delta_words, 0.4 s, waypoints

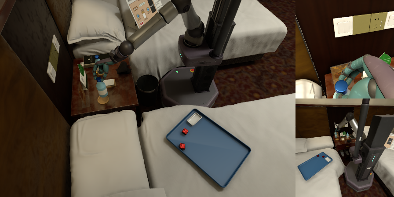R -285 761 707, -28 77 -57, -93 -6 37, 21, tips 14 28 124, 24 64 125, 6 63 125, -10 43 56, -22 42 51. Base. Camera 1546, -1 80 59, 100 1 0

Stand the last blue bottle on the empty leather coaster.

R left 22 down 59 away 17 cw 3 close 15t504518495i499493498m500492497r500500500l500500500
